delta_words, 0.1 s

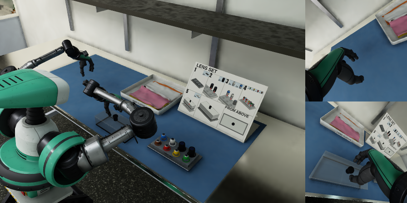R -197 788 1091, 3 100 4, 78 -5 62, 45, tips 15 17 125, 24 77 125, 6 77 125, -10 40 66, -21 39 60. L -402 735 1434, -1 100 0, -45 -1 -89, 59, tips 15 -10 125, 24 -83 126, 6 -84 125, -10 -40 66, -21 -39 60. Base. Camera 906, 0 55 83, 100 0 0

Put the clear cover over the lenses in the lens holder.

R down 7 close 4t500502500i500498500m500497500r500500500l500500499 L right 0 close 1t500500500i500501500m500500500r500500499l500500500 B500500500
